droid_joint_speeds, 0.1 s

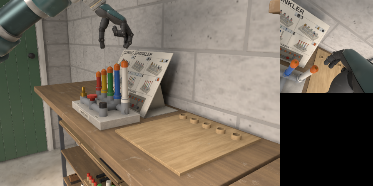R joints 41 132 -29 110 -91 90 -99, 272 -563 304, 1 0 -100, 8 -100 0, 70, tips 15 4 124, 24 89 125, 7 89 125, -10 40 66, -22 39 60. Torso joints 626. Base. Camera -563 -398 322, 93 -29 -23, -30 -95 0

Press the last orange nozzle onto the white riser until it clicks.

[0.14, 0.26, 0.27, 0.34, 0.34, 0.25, 0.16, 0.27, 0.000, 0.000, 0.000, 0.000, 0.000, 0.000, 0.000, 0.000, 0.000, 0.000, 0.000, 0.000, 0.000, 0.000, 0.000, 0.000, 0.000, 0.000, 0.00]
